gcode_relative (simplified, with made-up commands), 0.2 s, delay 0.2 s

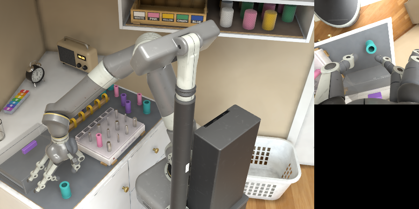R 395 318 922, 0 5 -100, 9 99 5, 48, tips 0 -37 176, 30 123 158, 0 34 178, -30 125 157. Base. Camera -505 680 1986, 57 -53 -62, -68 -74 1

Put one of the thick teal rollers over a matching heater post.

G91 G1 X-0.5 Y1.9 Z-2.0 A0.0 B0.0 C0.0 S48.1
